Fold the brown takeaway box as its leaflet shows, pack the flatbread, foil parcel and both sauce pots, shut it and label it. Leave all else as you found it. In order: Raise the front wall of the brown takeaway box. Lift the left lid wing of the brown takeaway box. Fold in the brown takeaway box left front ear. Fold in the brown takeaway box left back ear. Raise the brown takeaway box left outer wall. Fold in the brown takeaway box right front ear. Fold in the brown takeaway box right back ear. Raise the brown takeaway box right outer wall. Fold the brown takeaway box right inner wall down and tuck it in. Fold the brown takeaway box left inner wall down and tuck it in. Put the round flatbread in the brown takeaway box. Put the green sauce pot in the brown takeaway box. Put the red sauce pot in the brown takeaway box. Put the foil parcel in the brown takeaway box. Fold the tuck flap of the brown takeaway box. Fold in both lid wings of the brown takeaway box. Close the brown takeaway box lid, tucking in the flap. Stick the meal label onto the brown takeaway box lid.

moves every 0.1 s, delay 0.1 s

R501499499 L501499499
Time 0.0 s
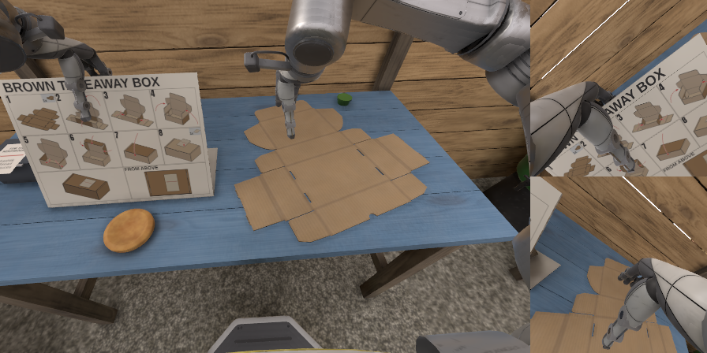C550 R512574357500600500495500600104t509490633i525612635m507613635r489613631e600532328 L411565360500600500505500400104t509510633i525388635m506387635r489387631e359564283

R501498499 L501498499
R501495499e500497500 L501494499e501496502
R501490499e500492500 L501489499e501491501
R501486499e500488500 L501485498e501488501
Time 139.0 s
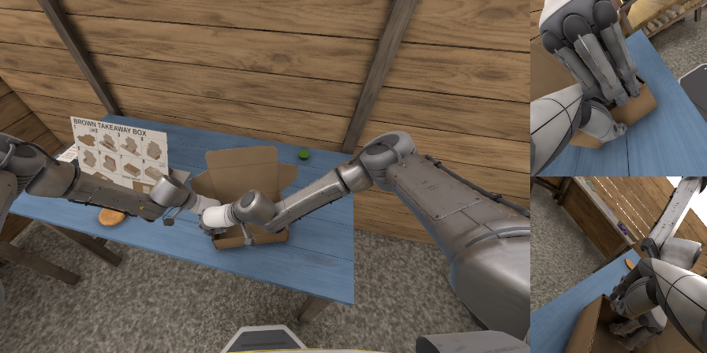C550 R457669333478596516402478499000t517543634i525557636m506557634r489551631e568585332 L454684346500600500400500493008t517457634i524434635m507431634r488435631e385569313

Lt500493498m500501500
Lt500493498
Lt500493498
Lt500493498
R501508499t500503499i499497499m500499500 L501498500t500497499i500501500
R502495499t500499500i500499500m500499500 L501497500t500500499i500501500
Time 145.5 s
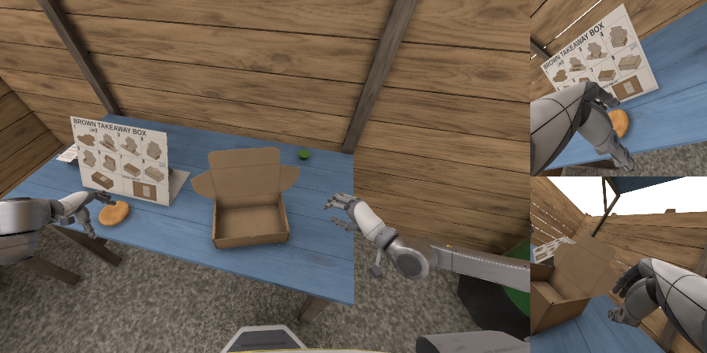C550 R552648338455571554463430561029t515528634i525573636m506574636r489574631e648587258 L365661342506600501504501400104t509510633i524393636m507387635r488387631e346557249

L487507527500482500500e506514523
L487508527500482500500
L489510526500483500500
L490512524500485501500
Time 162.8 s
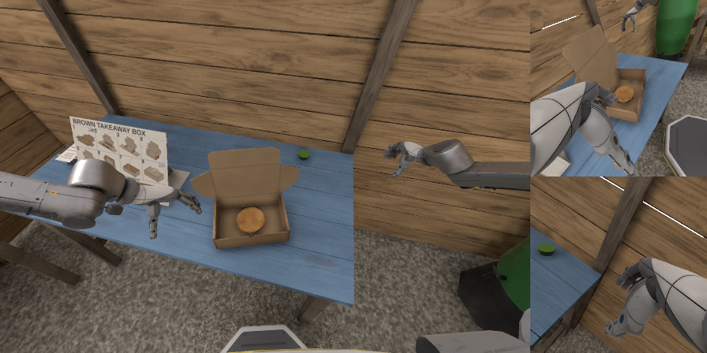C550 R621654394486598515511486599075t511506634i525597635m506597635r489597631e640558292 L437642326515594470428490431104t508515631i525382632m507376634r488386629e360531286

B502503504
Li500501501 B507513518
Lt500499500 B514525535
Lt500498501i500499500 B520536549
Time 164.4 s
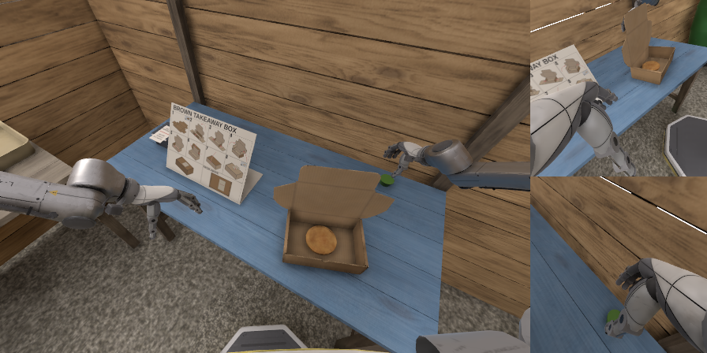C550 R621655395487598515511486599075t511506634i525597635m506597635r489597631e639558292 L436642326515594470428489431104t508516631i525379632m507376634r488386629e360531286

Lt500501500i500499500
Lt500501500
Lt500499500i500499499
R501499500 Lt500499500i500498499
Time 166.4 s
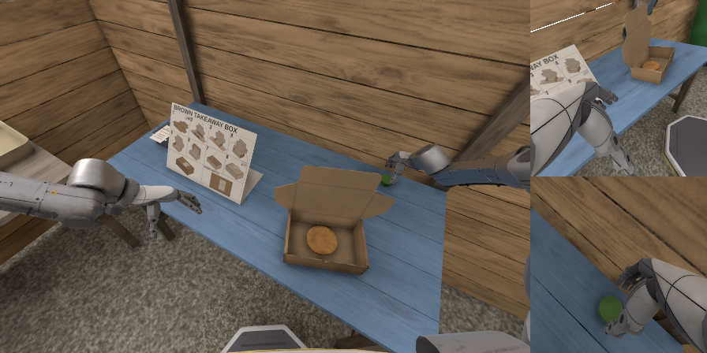C550 R633675402493600502529500596075t511506634i525597635m506597635r489597631e625569309 L437642326515594470428490431104t508515631i525380632m507376634r488386629e360531285

R501520498
R500522498 Lt500499501i500501501
R500518498 Lt500497501i500501500
R499513498 Lt500498501i500499500
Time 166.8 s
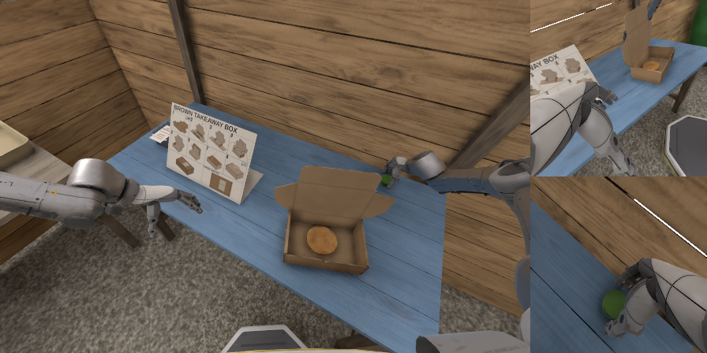C550 R633684402493600502529500596075t511506634i525597635m506597635r489597631e622578308 L437642326515594470428490431104t508515631i525379632m507376634r488386629e360531285

R500507498 Lt500501500
R500502498 Lt500501500i500501501
R500499499 Lt500502499i500501500
Li500499500
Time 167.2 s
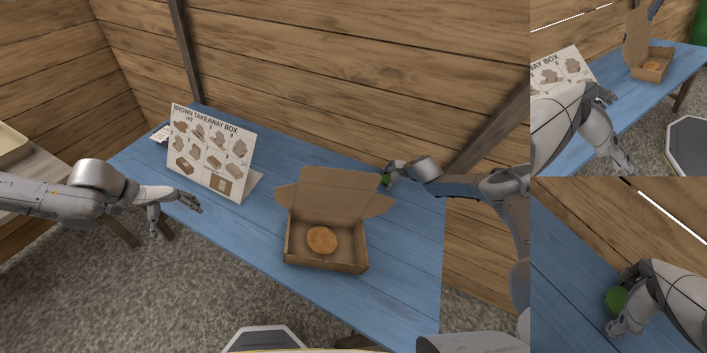C550 R633687402493600502529500596075t511506634i525597635m506597635r489597631e621583307 L437642326515594470428490431104t508514632i526379631m507376634r488386629e360531285

Li500499499
Lt500499500i500499499
Lt500498501i500499500
R499498499 Lt500498501i500501501
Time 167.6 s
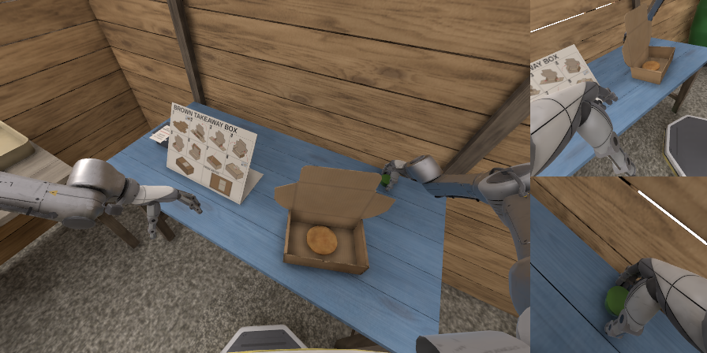C550 R633687402493600502529500596075t511506634i525597635m506597635r489597631e621584307 L437642326515594470428490431104t508515631i525380631m507376634r488386629e360531285

R499497499
Lt500501500i500499500
R499498498
Lt500502499i500499499
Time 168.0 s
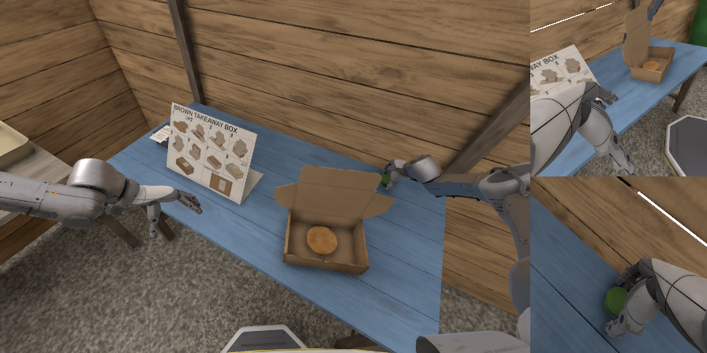C550 R633687402493600502529500596075t511506634i525597635m506597635r489597631e621583307 L437642326515594470428490431104t508515631i525380632m507376634r488386629e360531286

Rt500503500i500498500m500499500r500499500 Lt500502499i500499499
Rt501506500i500494500m500496500r500496500 Lt500501500
Rt501509501i500491501m500492500r500492500 Lt500499501i500498500
Rt502510501i500489501m500490500r500490500
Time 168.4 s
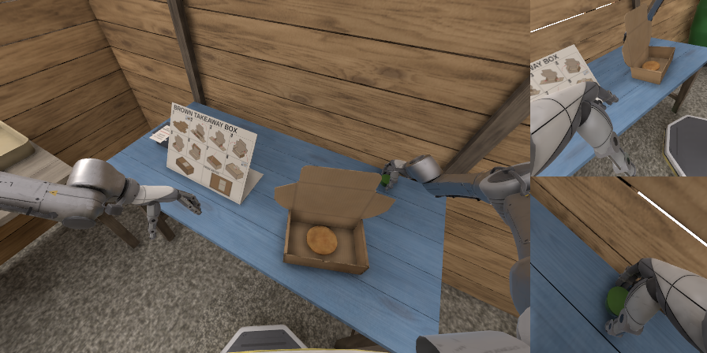C550 R633687402493600502529500596068t512509634i525593635m506594635r489595631e621583307 L437642326515594470428490431104t508516631i525383633m507376634r488386629e360531286

Rt502511500i500489500m500489500r500489500 Lt500501500
Rt502509500i500489500m500489500r500489500
Rt501509500i500494500m500489500r500489500 Li500501500
Rt500500499i500499500m500500499r500495500 Li500501501
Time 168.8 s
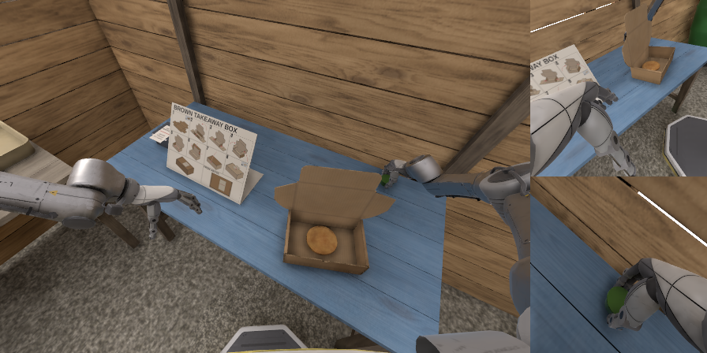C550 R633687402493600502529500596047t513519634i525580636m506583636r489581631e621583307 L437642326515594470428490431104t508516631i525381632m507376634r488386629e360531286

Rt500504499i499499499m500501499 Li500501501
Rt500505499 Lt500499500
Rt501507499i499496499m500497499r500498500 Li500498499
Rt500506500 Li500499500
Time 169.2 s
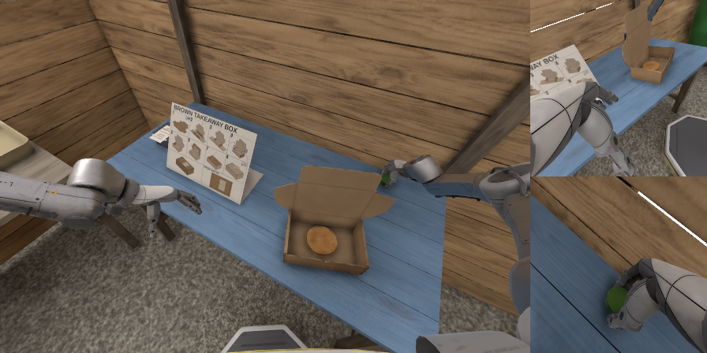C550 R633687402493600502529500596046t513519634i525581635m506584635r489577631e621583307 L437642325515594470428490431104t508515631i525382633m507376634r488386629e360531285

Rt500505500 Lt500498501i500499499
Rt500505500i500496500 Lt500497501i500499499
R500494499t500506499m500497500 Lt500498501i500497499
R500489499 Lt500501500i500501501
R500480497 Li500501501
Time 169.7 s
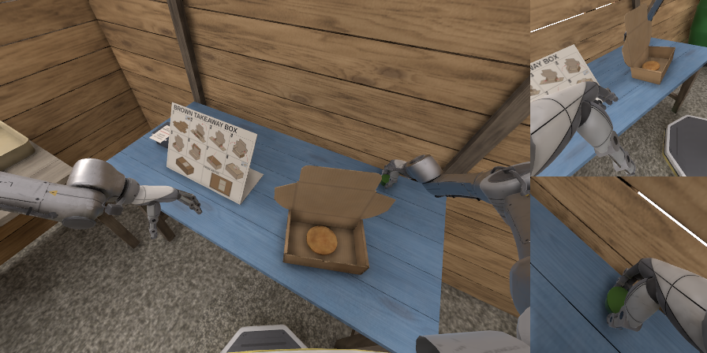C550 R633686402493600502529500596046t513519634i525580635m506583635r489575631e621582307 L437642325515594470428490431104t508513632i525380632m507376634r488386629e360531285

R498473495 Lt500502499i500499499
R497467488501501500500 Li500499499
R494467478500502500500
R492469467500503500500 Lt500499501i500498500
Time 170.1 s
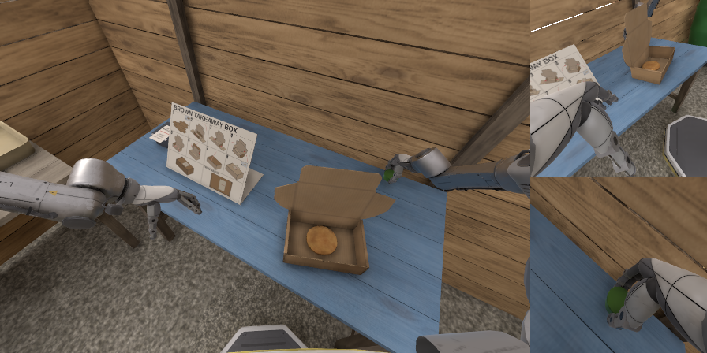C550 R632676400493600503529499596046t513519634i525580636m506583636r489576631e627569307 L437642325515594470428490431104t508515631i525382633m507376634r488386629e360531285

R489472458499504500500e520456481 Lt500498501i500498500
R487475452e523466473
R486478450499501500500e522475469 Lt500500501i500497499
R486481450e522482465 Lt500502499i500499499
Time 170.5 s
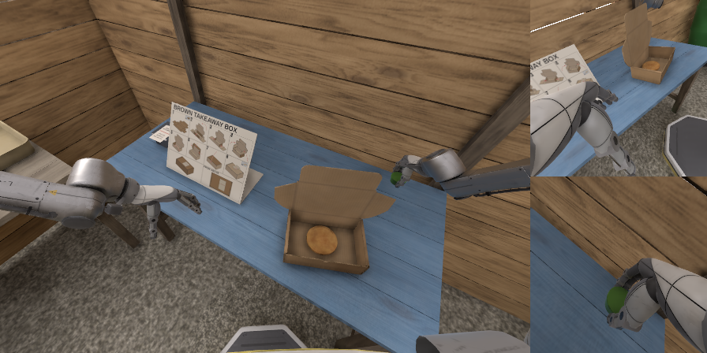C550 R628663383494600503534499594046t513519634i525580636m506583636r489576631e637549298 L437642325515594470428490431104t508514632i525381633m507376634r488386629e361531286

R486485449500498500500e518486467 Lt500503499
R486486448500496499500 Lt500502499i500497499
R485487447500495500500 Lt500501500i500501501
R485488447500495500500t500505499 Li500501501
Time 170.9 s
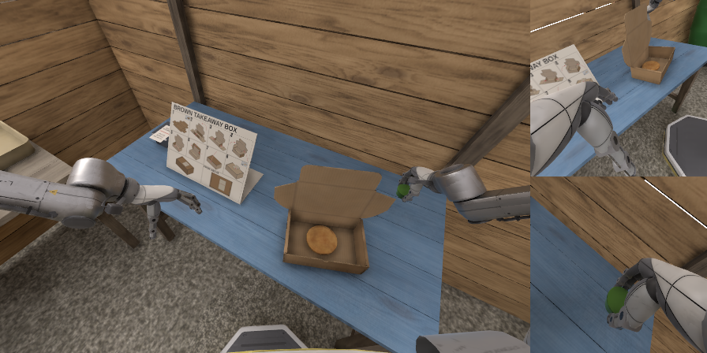C550 R622656362495600504532497595046t513519634i525580636m506583636r489576631e645541283 L437642326515594470428490431104t508516631i525380631m507376634r488386629e361530286

R484490448500494500500t500505499 Lt500499501i500499500
R483493448500493501500t500506499e508490472 Li500499499
R481496448499492501500t500506500 Lt500501500
R478499452499491501500t500506500
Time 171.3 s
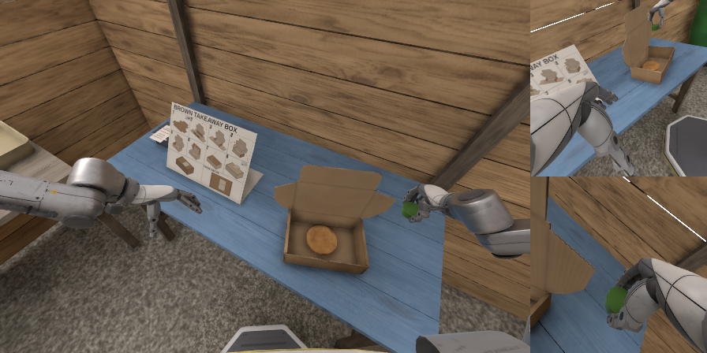C550 R615652340495600505524496597046t513519634i525580636m506582636r489575631e650537268 L437642326515594470428490431104t508516631i525380632m507376634r488386629e361530286

R474501457500491502500t500506500 Li500498500
R467502470500493502500t500506499 Li500498500
R460503484499496501500t500506499 Lt500499500
R455504495t500506499 Li501497499
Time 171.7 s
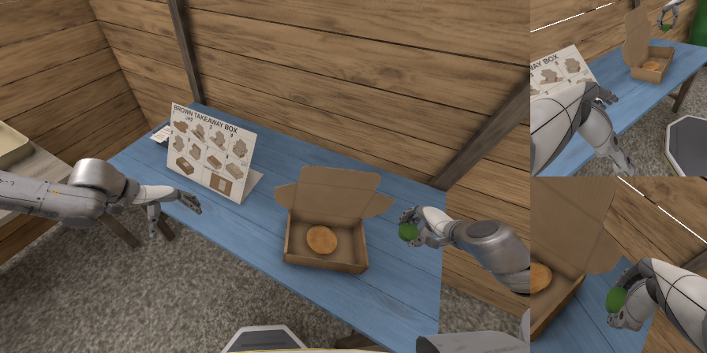C550 R604652322493600505512496599046t513519634i525580636m506582636r489575631e652537262 L437642326515594470428490431104t508517631i525382633m507376634r488386629e361531287

R451504501t500505499 Lt500499501i500499500
R450503503499500501500t500505499 Lt500498501
R450502503499500500500t500506499 Li500499499
R450502503499500500500t500506500e480530544 Lt500501500i500499500
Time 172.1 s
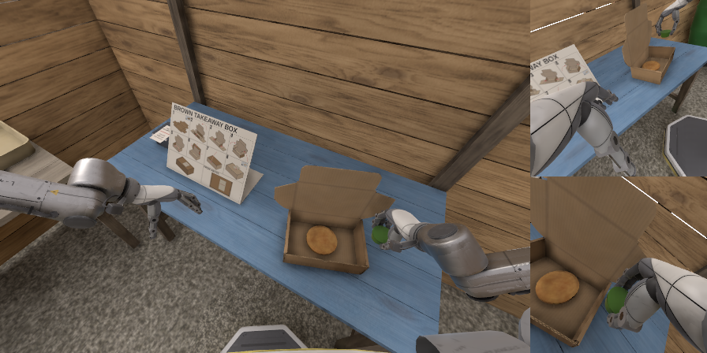C550 R583654322492600504511497599046t513519634i525580636m506582636r489575631e649548275 L437642326515594470428490431104t508516631i525382633m507376634r488386629e361531286

R450502503t499506500e474529547
R450502504t499506500
R450502504499500500500t499506499 Lt500499500i500498499
R450502504t499506499e461530541 Lt500499500i500497499
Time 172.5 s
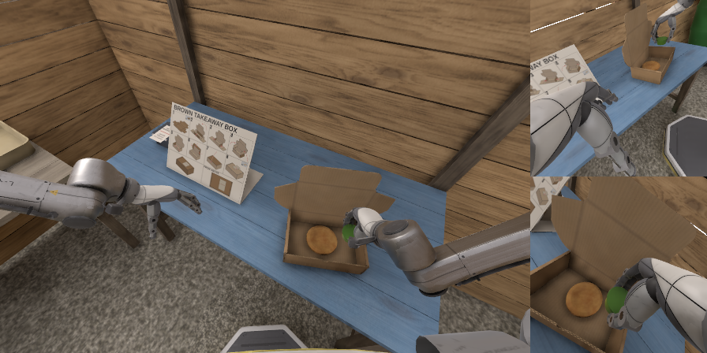C550 R562655324492600502511498599046t513519634i525580636m506582636r489575631e639561295 L437642326515594470428490431104t508516631i525381632m507376634r488386629e361531286

R450502504500501500500t499506499e457527541
R452502503t499506499e456525536 Lt500499501
R455502503500500500500t499506499e459521530 Lt500498501i500499499
R464501503t499505499
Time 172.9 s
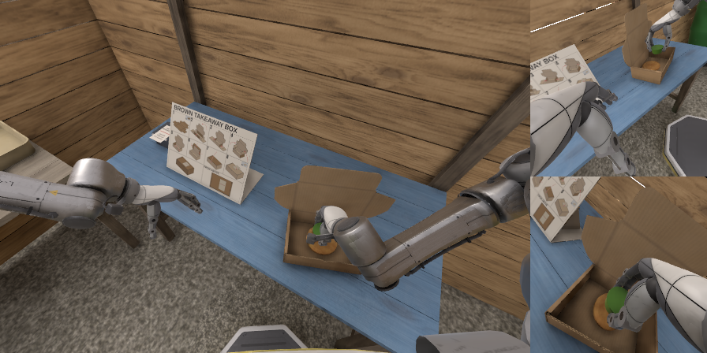C550 R540656326493600501513500599046t513519634i525580636m506582636r489575631e622573311 L437642326515594470428490431104t508515631i525379631m507376634r488386629e361531286

R475501501499500500500t499505499 Lt500501500i500499499
R488500500t499506499 Li500498499
R497499499t499506500 Lt500502499i500498499
R501499499501500500500t499506500 Lt500502499i501498499
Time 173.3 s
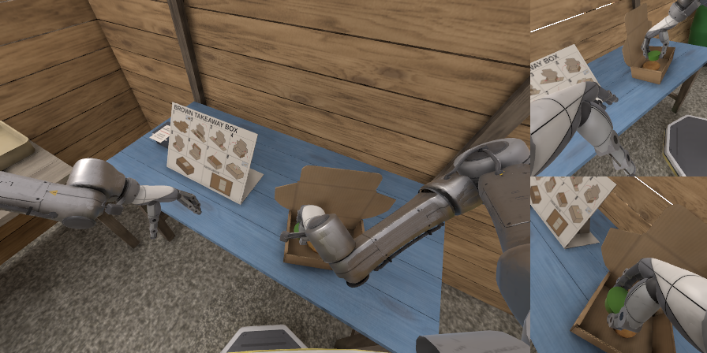C550 R529657327493600500513501599046t513519634i525580636m506582636r489575631e611579318 L437642326515594470428490431104t508515631i525382633m507376634r488386629e361531286

Rt499506500 Lt500501500
R500500499t499506499 Lt500499501i500498500
R500509500t499506499
R501521503t499506499e497509498 Lt500499500
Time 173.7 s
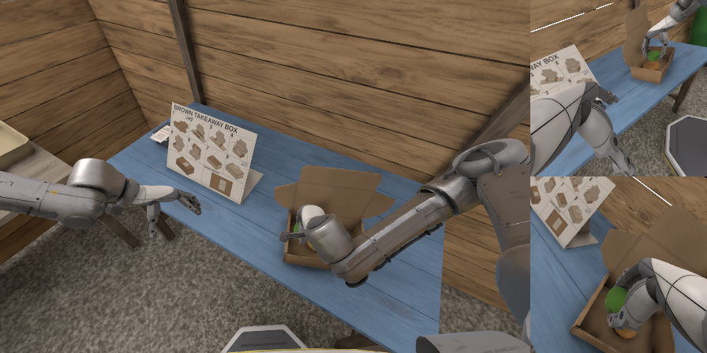C550 R528657327493600501513500599046t513519634i525580636m506582636r489575631e610579318 L437642326515594470428490431104t508516631i525383633m507376634r488386629e361531286

R502528504t499505499e496511498 Lt500502499i500498499
R502530504t499506499e496513497 Lt500501500i501500500
R502530503t499506499e496514496 Lt500499500i500501500
R501528503t499506499e496514496 Lt500499501
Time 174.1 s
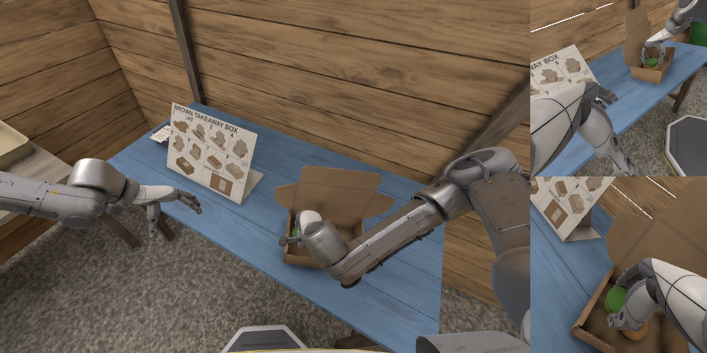C550 R529668329493600501513500599046t513519634i525580636m506582636r489575631e609584317 L437642326515594470428490431104t508516631i525381632m507376634r488386629e361531286

R501526501t499506499e496514496 Lt500501500
R501523500t499505499e496513496 Lt500499500i500501501
R501518500t499505500e496510497 Lt500499500
R501514500t499506500 Lt500501500
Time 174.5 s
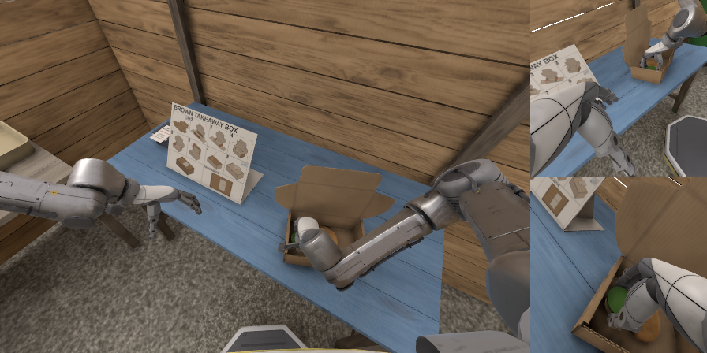C550 R529679330493600501513500599046t513519634i525580636m506582636r489575631e607591315 L437642326515594470428490431104t508516631i525382632m507376634r488386629e361531286

R500509499t499506500 Li500497499
R500506499t499506499 Lt500501500
Rt499506499 Lt500501500i500497499
Rt499506499
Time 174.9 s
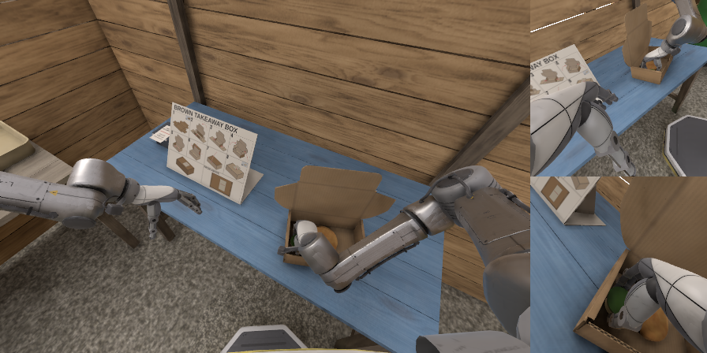C550 R529686330493600501513500599046t513519634i525580636m506582636r489575631e606594314 L437642326515594470428490431104t508516631i525380632m507376634r488386629e361531286

R501499499t499506499 Li500499500
Rt499505499 Lt500499500i500499499
Rt499505499 Lt500499500
Rt499506499
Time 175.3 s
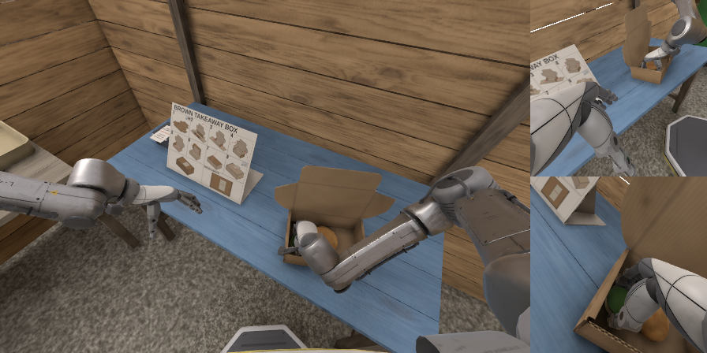C550 R529686330493600501513500599046t513519634i525580636m506582636r489575631e606594314 L437642326515594470428490431104t508517631i525379632m507376634r488386629e361531286

Rt499506499 Lt500498501i500501501
R502500499t499506499 Lt500497501
Rt499505500 Lt500498501
Rt499505500 Lt500501500i500499500
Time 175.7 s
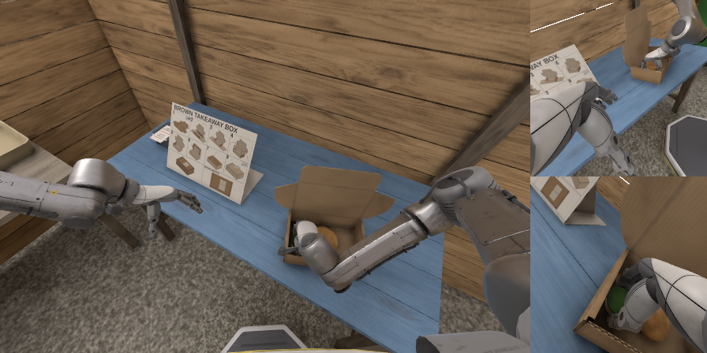C550 R529686330493600501513500599045t513519634i525580636m506582636r489575631e606594314 L437642326515594470428490431104t508514631i525379631m507376634r488386629e361531286

Rt499506500 Lt500501500
Rt499506499 Lt500502499
Rt499504500i500498500m500498500
Rt500501500i500499500m500499500 Lt500502499
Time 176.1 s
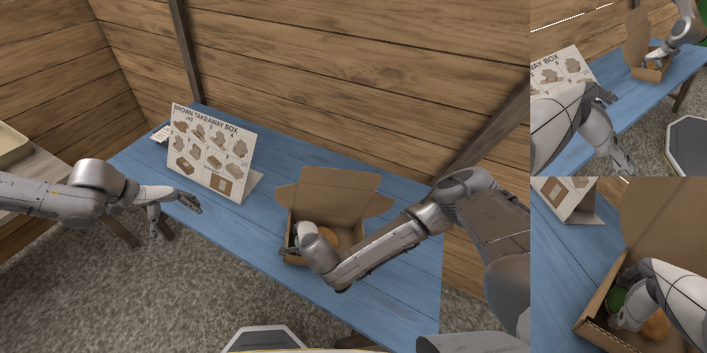C550 R529686330493600501513500599046t513519634i525580636m506582636r489575631e606594314 L437642326515594470428490431104t508515631i525380632m507376634r488386629e361531286

Rt500499500i500501500m500501500r500501500 Lt500499500
Lt500498501
Rt500499500i500501500m500501500r500502500 Lt500497501
Rt500499500i500501500m500501500r500502500
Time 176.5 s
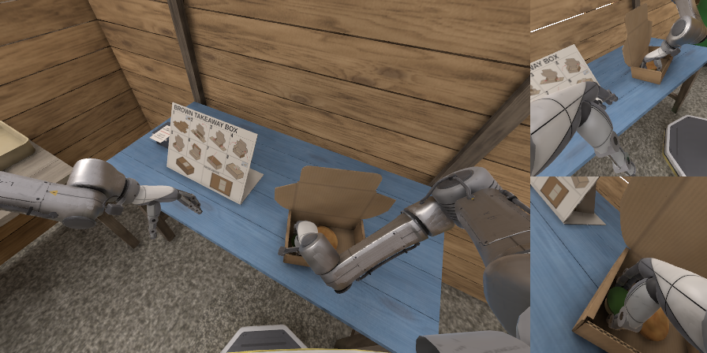C550 R529686330493600501513500599049t513517634i525581636m506584636r489576631e606594314 L437642326515594470428490431104t508515631i525380632m507376634r488386629e361531286

Rt499496500i500504500m500504500r500504500 Lt500501500
Rt499493500i500509500m500507500r500510500 Lt500501500
Rt499492500i500510500m500508500r500515500
Rt499495500 Lt500502499
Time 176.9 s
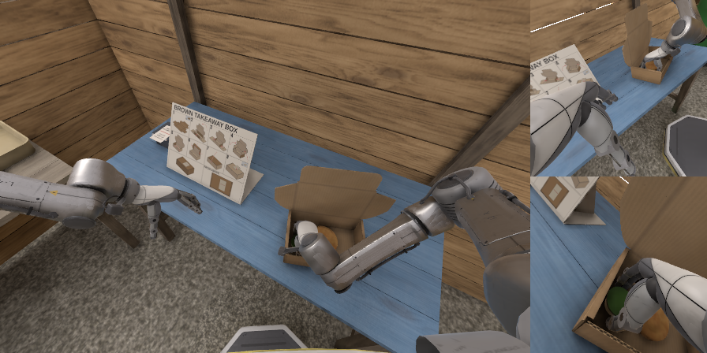C550 R529686330493600501513500599056t513514634i525585636m506587636r489581631e606594314 L437642326515594470428490431104t508515631i525380632m507376634r488386629e361531286

Rt500498500
hold
Lt500499501
Lt500498501
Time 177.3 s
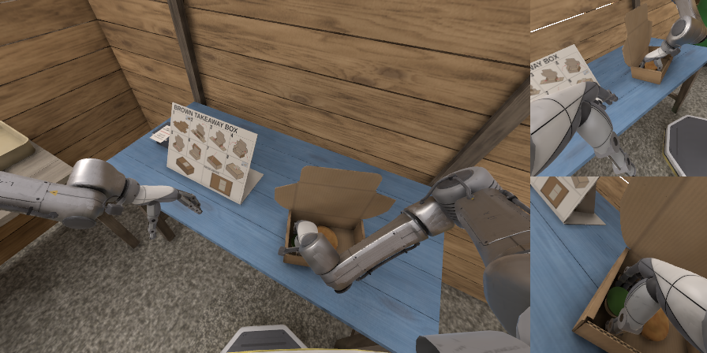C550 R529686330493600501513500599067t512509634i525592636m506593636r489593631e606594314 L437642326515594470428490431104t508516631i525380632m507376634r488386629e361531286

hold
hold
R500483499 Lt501494502i500507503m500511501r501507503
R500467499e506480508 Lt502489502i500511503m500515501r501511503
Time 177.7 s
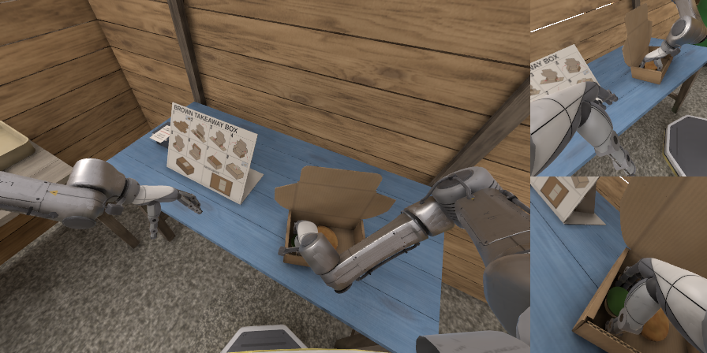C550 R529685330493600501513500599067t512509634i525592636m506593636r489593631e606594314 L437642326515594470428490431104t508514632i525380632m507376634r488386629e361531286

R501461499e506475509 Lt502487502i500513503m500516501r501513502
R502462499e507476507 Lt502488501i500511501m500513501r500511500
R506465498501499500500e510478503 Lt502490500i500506499m500511500r500504500
R512470495503498500500e515481498 Lt500497500m500505500r500503500
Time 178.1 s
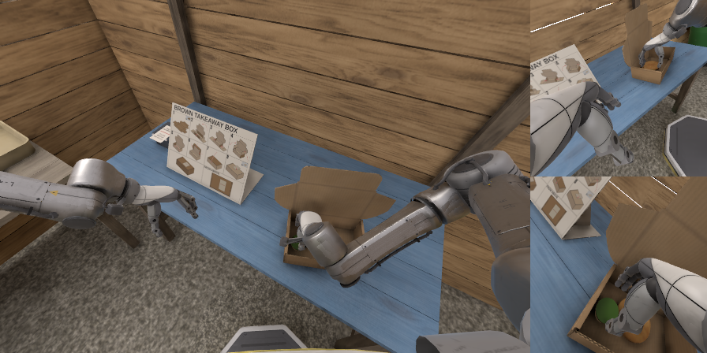C550 R530669330493600501512499599067t512509634i525592636m506593636r489593631e609585316 L437642326515594470428490431086t510499634i525398637m506396636r489401631e361531286

R524477491505497499500e524484489 Lt500498500i500499499m500504500r500502500
R535484488508496499500e532486480 Lt500499500i500502500m500503500
R544489486510496499500e538487471 Li500503500
R548492484510495499500e541484465 Lm500502500
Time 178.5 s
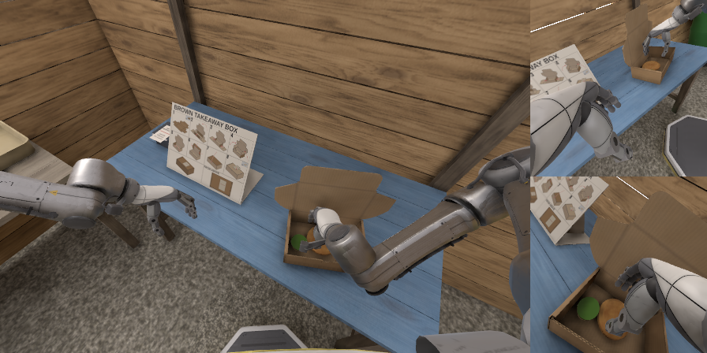C550 R541659327494599511508490599067t512509634i525592636m506593636r489593631e620577312 L437642326515594470428490431078t511495634i525400636m506402635r489403631e361531286

R550493483511495500500e544484455 Li500499500
R550493483511495500500e543484447 Lt500495500i500501500m500502500
R550494483511495499500 Lt500500499m500501500
R550494484511495499500e533476447 Lt500497500m500501500
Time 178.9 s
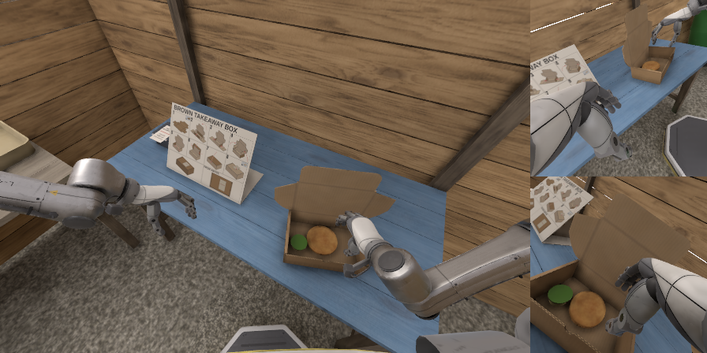C550 R562656321493596526500474597067t512509634i525592636m506593636r489593631e638571293 L437642326515594470428490431073t512492634i525402636m506404635r489403631e361531286

R549494484511495499500 Lt500503500m500499500
R550494483511495499500
R549494483511494499500
R548494484511494499500e513473465
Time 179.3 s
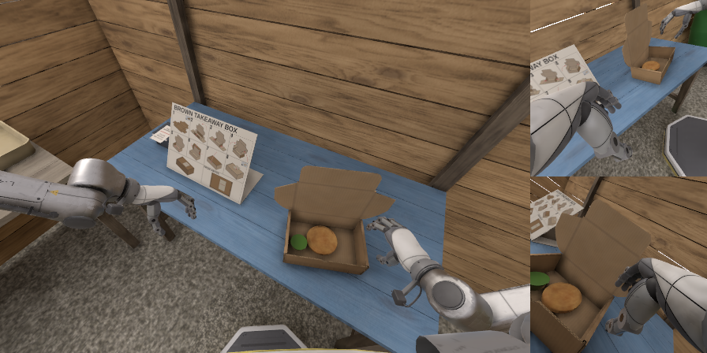C550 R583653315492591542492458590067t512509634i525592636m506593636r489593631e650559272 L437642326515594470428490431075t511494634i525403636m506404635r489403631e361531286

R546494485510495499500
R542495486509496500500
R531495490507497500500
R519497493504498499500
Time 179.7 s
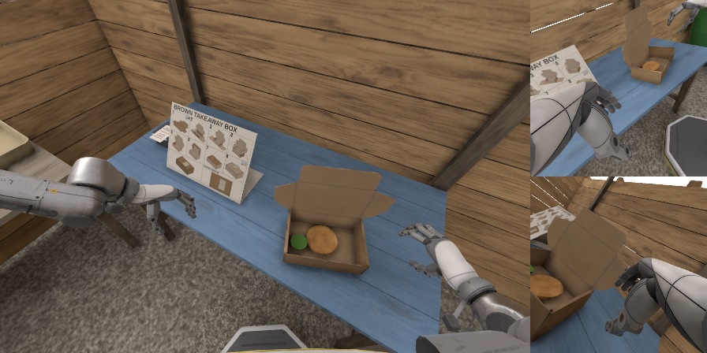C550 R602649310489583554486445582067t512509634i525592636m506593636r489593631e653548259 L437641326515594470428490431075t511495634i525403636m506403635r489403631e361530287

R509498497
R502499499
hold
hold
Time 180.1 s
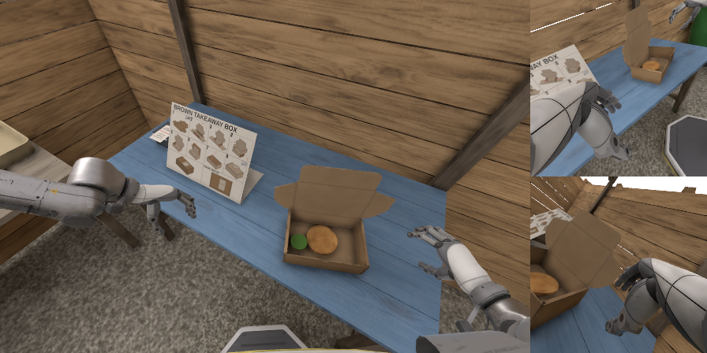C550 R606649309489582556484443581067t512509634i525592636m506593636r489593631e654546257 L437642326515594470428490431075t511495634i525403636m506403635r489403631e361530287

hold
hold
R499499499
R498499499
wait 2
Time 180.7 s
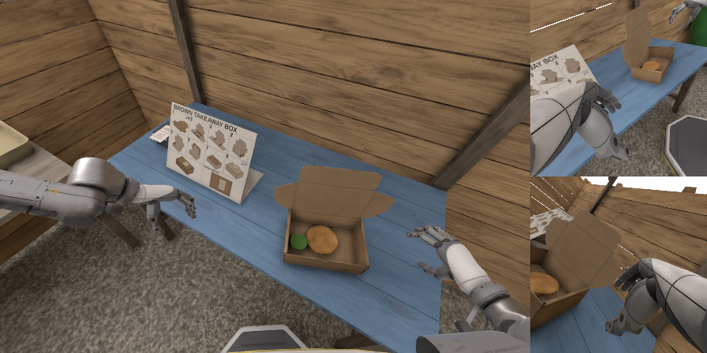C550 R606649309489582556484443581067t512509634i525592636m506593636r489593631e654546257 L437642326515594470428490431075t511495634i525403636m506403635r489403631e361530287

hold
B500502499
B501506497
B503512493
B505518490
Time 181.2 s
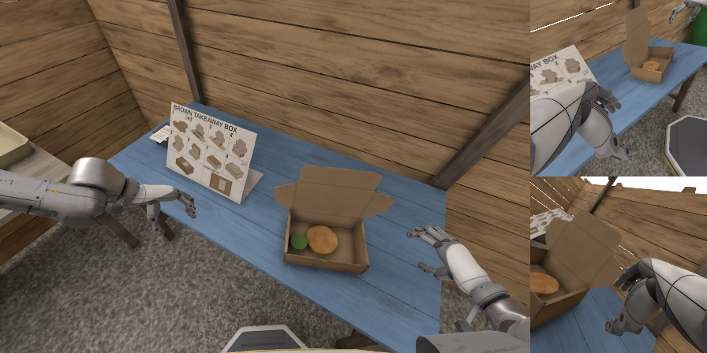C550 R605649309489582556484443581067t512509634i525592636m506593636r489593631e653546257 L436641326515594470428490431075t511495634i525403636m506403635r489403631e360530287

B507525486
B508531482
B509536479
R499499499 B511541476
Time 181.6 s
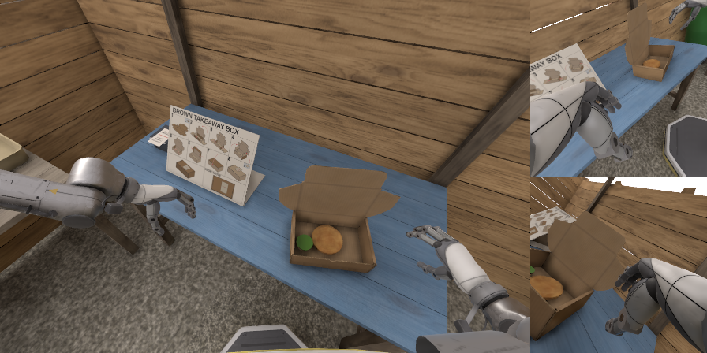C550 R605649309489582556484443581067t512509634i525592636m506593636r489593631e653546257 L436642326515594470428490431075t511495634i525403636m506403635r489403631e360530287

B512547473
B514551470
B515555468
B516559466
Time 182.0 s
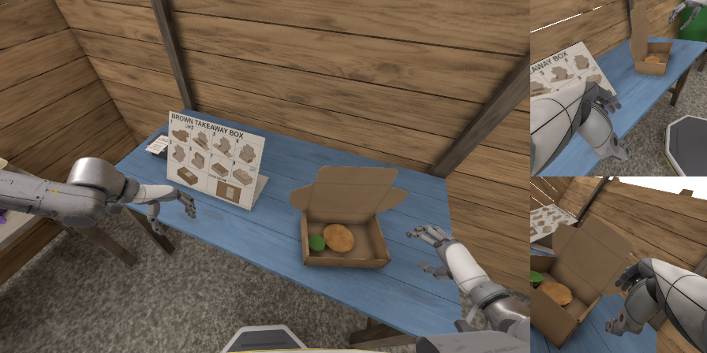C550 R605649309489582556484443581067t512509634i525592636m506593636r489593631e653546258 L436642326515594470428490431075t511495634i525403636m506403635r489403631e360530287

B517563464
B518565462
B518566461
B519568460
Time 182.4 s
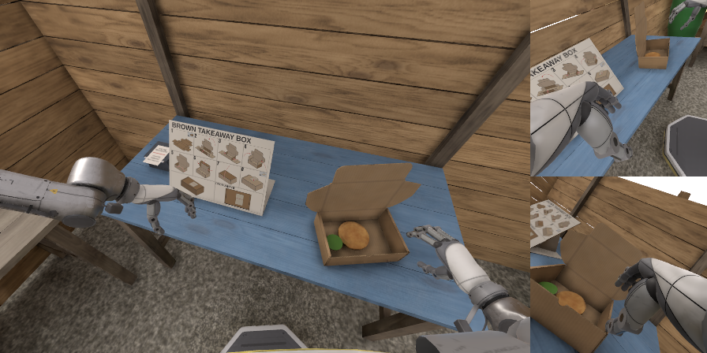C550 R605649309489582556484443581067t512509634i525592636m506593636r489593631e654546258 L437642326515594470428490431075t511495634i525403636m506403635r489403631e361530287

B519570460
B519570460
B519569460
B519569460
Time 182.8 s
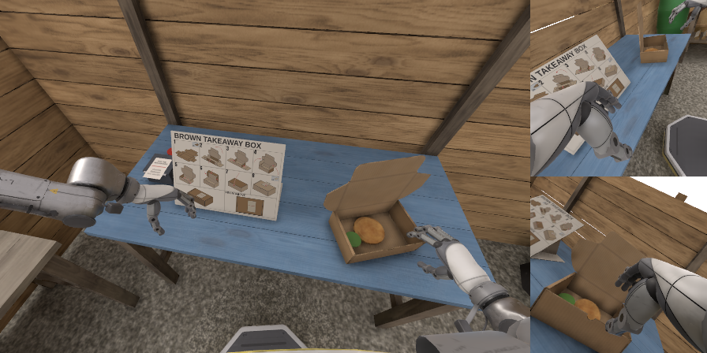C550 R606649309489582556484443581067t512509634i525592636m506593636r489593631e654546258 L437642326515594470428490431075t511495634i525403636m506403635r489403631e361530287

B519568460
B519566461
B518563463
B516560465
